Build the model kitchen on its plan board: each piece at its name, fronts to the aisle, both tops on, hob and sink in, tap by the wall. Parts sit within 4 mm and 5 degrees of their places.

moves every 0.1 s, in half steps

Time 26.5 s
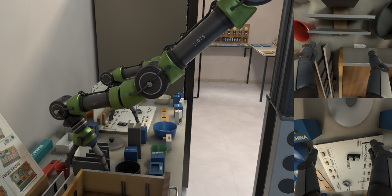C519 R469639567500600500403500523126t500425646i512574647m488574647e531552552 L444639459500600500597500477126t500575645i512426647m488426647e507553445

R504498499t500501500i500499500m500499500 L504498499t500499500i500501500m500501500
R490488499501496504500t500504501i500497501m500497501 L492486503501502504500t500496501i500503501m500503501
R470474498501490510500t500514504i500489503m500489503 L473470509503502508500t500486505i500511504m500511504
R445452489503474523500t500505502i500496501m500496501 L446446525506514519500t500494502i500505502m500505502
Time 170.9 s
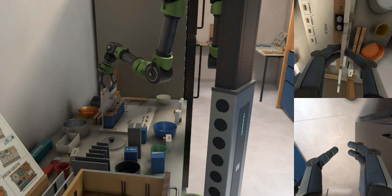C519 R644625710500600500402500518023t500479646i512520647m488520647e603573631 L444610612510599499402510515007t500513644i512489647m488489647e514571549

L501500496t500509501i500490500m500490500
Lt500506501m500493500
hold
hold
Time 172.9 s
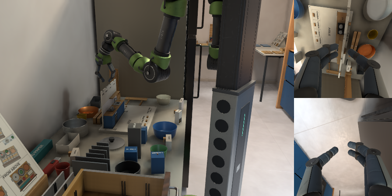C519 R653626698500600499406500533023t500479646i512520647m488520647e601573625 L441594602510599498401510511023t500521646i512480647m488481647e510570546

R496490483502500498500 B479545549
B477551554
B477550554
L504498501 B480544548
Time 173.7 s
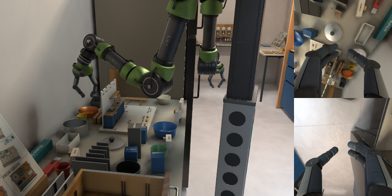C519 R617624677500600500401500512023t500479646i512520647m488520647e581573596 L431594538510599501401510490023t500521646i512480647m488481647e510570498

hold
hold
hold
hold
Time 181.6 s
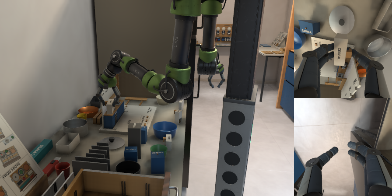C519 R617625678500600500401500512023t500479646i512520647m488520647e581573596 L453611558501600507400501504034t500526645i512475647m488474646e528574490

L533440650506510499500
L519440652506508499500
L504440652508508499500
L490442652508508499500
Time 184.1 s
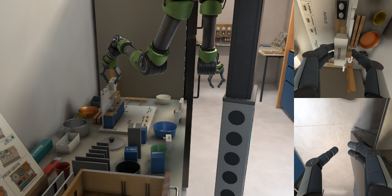C519 R617625678500600500401500513023t500479646i512520647m488520647e581573596 L448599617503599515401501516034t500526645i512475647m488474646e506557531

L497500496498500500500
L496504498
L496508498
L498510498
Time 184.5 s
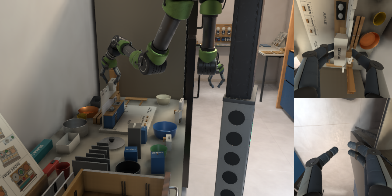C519 R617625678500600500401500513023t500479646i512520647m488520647e581573596 L447600616503599514401501516034t500526645i512475647m488474646e506557532

L501512496
L502512496
L502512496
L503508494
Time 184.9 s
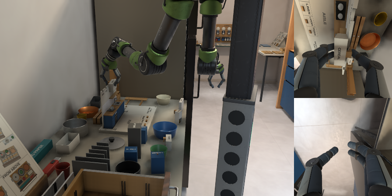C519 R617625678500600500401500513023t500479646i512520647m488520647e581573596 L447603616503599514401501516034t500526645i512475647m488474646e506557531

L503504492
L501502492498500500500
L501500490496500501500
L501500492488500502500
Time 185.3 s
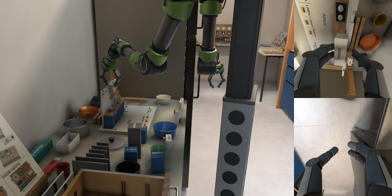C519 R617625678500600500401500513023t500479646i512520647m488520647e581573596 L447603615503599512401501516034t500526645i512475647m488474646e506557531

L502500496481500504500t500484496i500515496
L502504500479500503500
L502506502482500502500
L502510500
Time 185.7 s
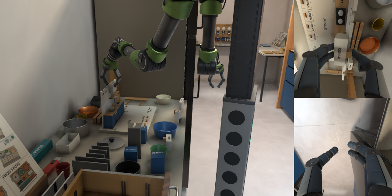C519 R617625678500600500401500513023t500479646i512520647m488520647e581573596 L448604616501600502401501516034t500526645i512475647m488475646e506554535

L502512498494500501500
hold
L500504498
hold
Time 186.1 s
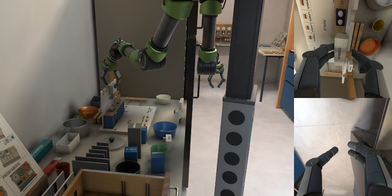C519 R617625678500600500401500513023t500479646i512520647m488520647e581574596 L447606616501600500401501516034t500526645i512475647m488475646e505554537

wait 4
Lt500492498i500507498m500507498
Lt500501500i500501500m500501500
Lt500502500i500499500m500498500
Lt500502500i500497500m500497500
Lt500503500i500496500m500496500
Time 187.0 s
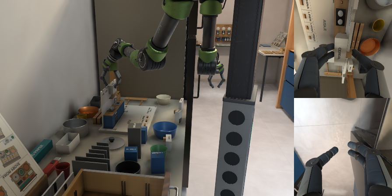C519 R617625678500600500401500513023t500479646i512520647m488520647e581573596 L447606616501600500401501516040t500529645i512472647m488472647e505553537

hold
hold
hold
L502486496t500503500i500497500m500497500
L502464496
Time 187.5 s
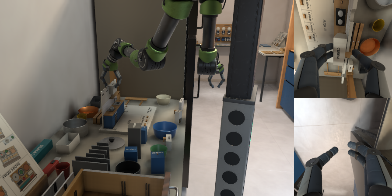C519 R617625678500600500401500513023t500479646i512520647m488520647e581573596 L447606616501600500401501516045t500532645i512470647m488470647e505553537

L502436496
L503410494
L514418472500490500500t500508500i500492500m500492500
L533450430500474500500i500492500
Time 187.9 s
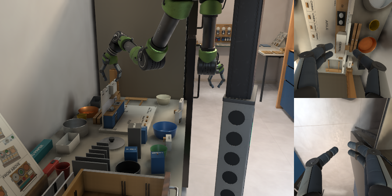C519 R617625678500600500401500513023t500479646i512520647m488520647e581573596 L448594615501600500401501515051t500535645i512467647m488466647e505553537

L553490390500458500500
L564516365498448500500
L569528356498444500500
L569534354498444500500
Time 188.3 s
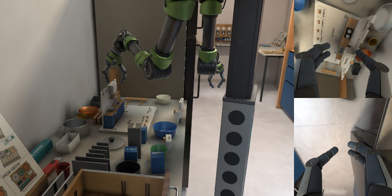C519 R617625678500600500401500513023t500479646i512520647m488520647e581574596 L457594597501600500400501490064t500541645i512460647m488460647e512563525

L569538354498444500500
L569538354498444500500
L570538352502444500500
L570538350505444505500
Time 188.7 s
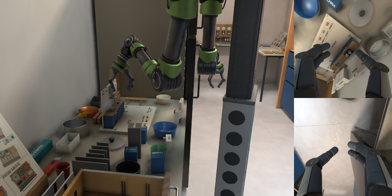C519 R617625678500600500401500513023t500479646i512520647m488520647e581573596 L468600575500600501408501461064t500541645i512460647m488460646e521570508

L572538350511444507500
L572538348517444510500
L572538350521444513500
L572538350523444513500
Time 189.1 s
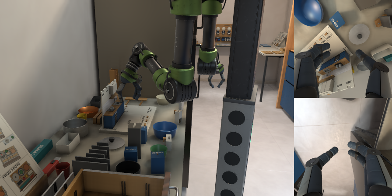C519 R617625678500600500401500513023t500479646i512520647m488520647e581573596 L479606552494599509424501435064t500541645i512460647m488460646e533574484

L572536352521444511500
L572536352517444508500
L569536354513444506500
L569536354510444501500
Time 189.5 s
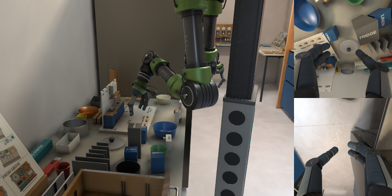C519 R617625678500600500401500513023t500479646i512520647m488520647e581573596 L490612529484598516447505415064t500541645i512460647m488460646e546569459

L569536356506444501500
L569536356502444498500
L569536356498444498500
L569536358492444497500
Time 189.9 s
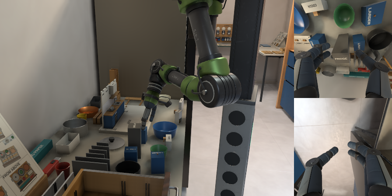C519 R617625678500600500401500513023t500479646i512520647m488520647e581573596 L501618506480597513475508403064t500541645i512460647m488460646e557559440

L563542371488450486500
L550554392486458472500
L537562420487468462500
L522560452490480466500
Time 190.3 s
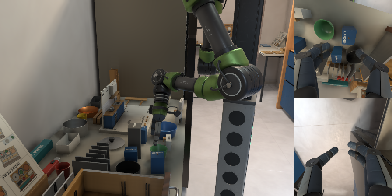C519 R617624677500600500401500512023t500479646i512520647m488520647e581573596 L510626487489599502500502400064t500541645i512460647m488460646e573554442

L511552477495490477500
L503538490498496488500
L499524494
hold
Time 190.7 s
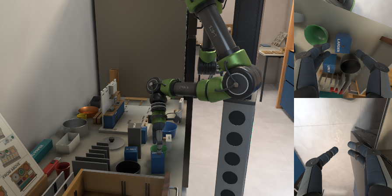C519 R617625678500600500401500513023t500479646i512520647m488520647e581573596 L511633485499600500505500400064t500541645i512460647m488460646e577556451

L500506498500500498500
L500502498
hold
hold
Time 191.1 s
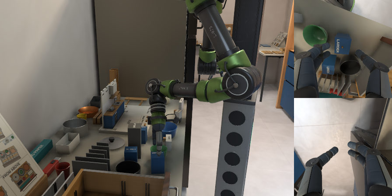C519 R617625678500600500401500513023t500479646i512520647m488520647e581573596 L511634485500600500505500400064t500541645i512460647m488460646e577557452

hold
hold
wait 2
L500502500
L498502502
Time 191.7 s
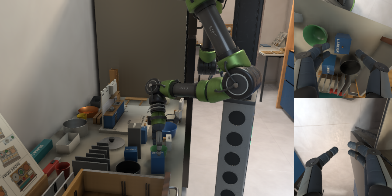C519 R617625678500600500401500513023t500479646i512520647m488520647e581573596 L511634485500600500505500400064t500541645i512460647m488460646e577557452

hold
hold
hold
L500520500
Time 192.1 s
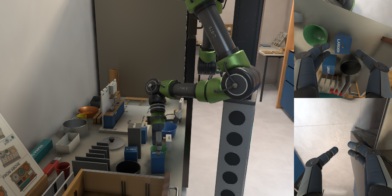C519 R617625678500600500401500513023t500479646i512520647m488520647e581573596 L511634485500600500505500400064t500541645i512460647m488460646e576557452

L498540500
L498556500
L498562500
L498556500
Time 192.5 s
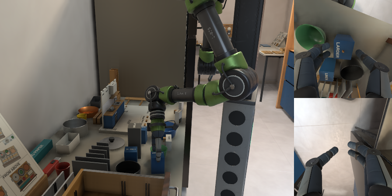C519 R617625678500600500401500513023t500479646i512520647m488520647e581573596 L511642485500600500505500400064t500541645i512460647m488460646e575558453

L500544500
L500528500
hold
hold
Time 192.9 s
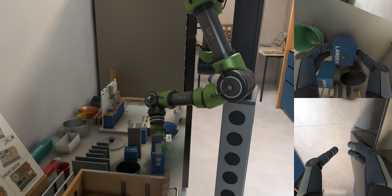C519 R617625678500600500401500513023t500479646i512520647m488520647e581573596 L511647485500600500505500400064t500541645i512460647m488460646e573559454

Lt500496500i500504500m500504500
Lt500495500i500505500m500505500
Lt500495500i500505500m500505500
Lt500495500i500505500m500505500
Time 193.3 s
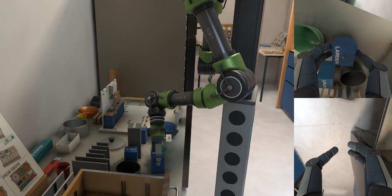C519 R617625678500600500401500513023t500479646i512520647m488520647e581573596 L511647485500600500505500400055t500537645i512464647m488465647e573559454

Lt500495500i500505500m500505500
Lt500495500i500505500m500505500
Lt500499500i500505500m500505500
Lt500501500i500505500m500505500
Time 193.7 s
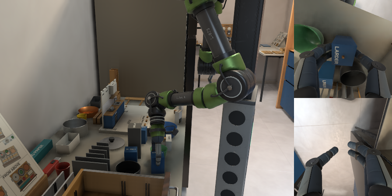C519 R617625678500600500401500513023t500479646i512520647m488520647e581573596 L511647485500600500505500400047t500533646i512469647m488469647e573559454

Lt500496499i500503499m500503499
Lt500486497i500508498m500507498
Lt500477494i500513497m500513497
Lt500477493i500516496m500516496
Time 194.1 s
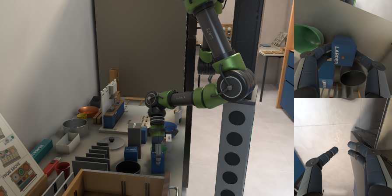C519 R617625678500600500401500513023t500479646i512520647m488520647e581573596 L511647485500600500505500400043t500531645i512470647m488470646e573559454

L500498498t500478493i500517495m500517496
L500490498i500518495
L500480498m500518495
L500472498
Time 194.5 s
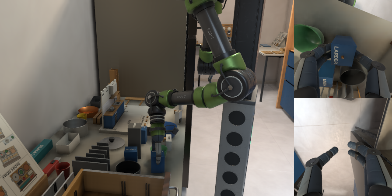C519 R617625678500600500401500513023t500479646i512520647m488520647e581573596 L511645485500600500505500400043t500530645i512470647m488470646e574559454

L498470500
L498474500
hold
hold
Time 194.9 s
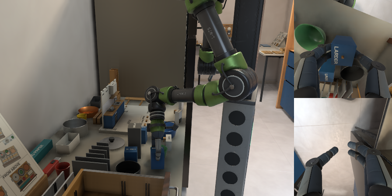C519 R617625678500600500401500513023t500479646i512520647m488520647e581573596 L511642485500600500505500400043t500530645i512470647m488470646e574559453

hold
L500498498
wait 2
L500474500499500504500
L502450500501500508500
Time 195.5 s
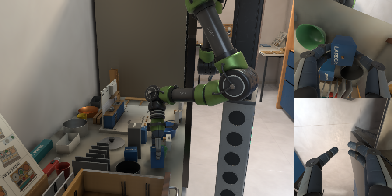C519 R617625678500600500401500513023t500479646i512520647m488520647e581573596 L511640485499600500505500400043t500530645i512470647m488470646e575558453

L503438504503500521500
L507440509504498531500
L510448513507496539500
L512456520513494540500
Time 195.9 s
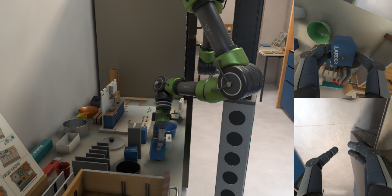C519 R617625678500600500401500513023t500479646i512520647m488520647e581573596 L511631487483598502506503400043t500530645i512470647m488470646e570553439

L513462526519492537500
L514468534526490532500
L519474555538484517500
L528480580551480499500
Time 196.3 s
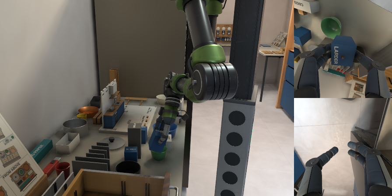C519 R617624677500600500401500513023t500479646i512520647m488520647e581573596 L513626494467593515510519402043t500530645i512470647m488470646e546548421

L533486603563476482500
L537490618566474472500
L535490632561470466500
L532490643552468458500
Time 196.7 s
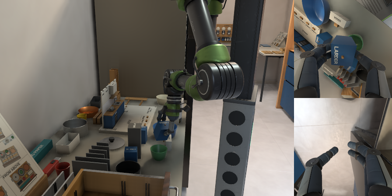C519 R617625678500600500401500513023t500479646i512520647m488520647e581573596 L519624513476588541529547417043t500530645i512470647m488470646e550548422

L523490652540466457500
L516490657528464455500
L505488662516460458500
L499488663505458460500
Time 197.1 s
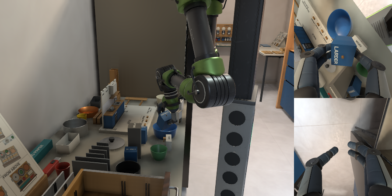C519 R617625678500600500401500513023t500479646i512520647m488520647e581573596 L522623538486585550556548433043t500530645i512470647m488470646e550560438

L489488662497456463500
L479488661490456468500
L464488657487454472500
L450486653487454476500
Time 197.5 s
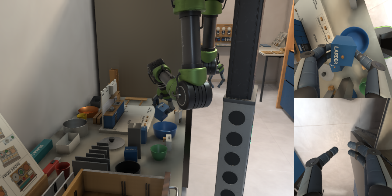C519 R617625678500600500401500512023t500479646i512520647m488520647e581573596 L518622563490590543578534448043t500530645i512470647m488470646e541571464

L435486645487454478500
L425486640486454480500
L418488637484454482500
L416490634480454483500
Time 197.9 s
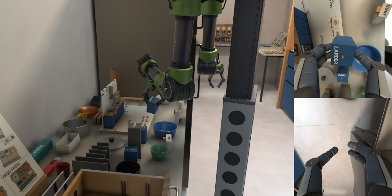C519 R617625678500600500401500513023t500479646i512520647m488520647e581573596 L507621585490594532592521467043t500530645i512470647m488470646e531574491

L421506625468458482500
L431528610458462480500
L452562576456474482500
L472588543461484487500
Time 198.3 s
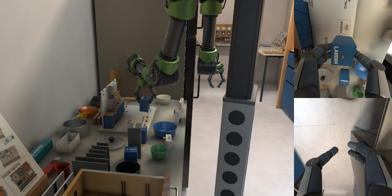C519 R617625678500600500401500512023t500479646i512520647m488520647e581573596 L496627602496599510598506483043t500530645i512470647m488470646e518567518

L490590515473494492500
L500574500
L503546494
L503526494
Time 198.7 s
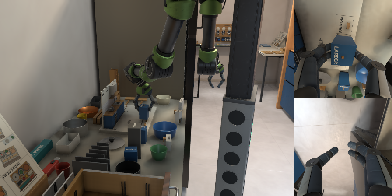C519 R617625678500600500401500513023t500479646i512520647m488520647e581574596 L495638603498600500599502484043t500530645i512470647m488470646e513561528

hold
hold
hold
hold
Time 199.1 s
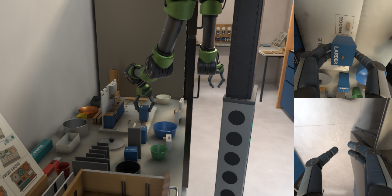C519 R617625678500600500401500513023t500479646i512520647m488520647e581573596 L495639603498600500599502484043t500530645i512470647m488470646e513561529

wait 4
L502496496
hold
hold
Lt500480494
hold
hold
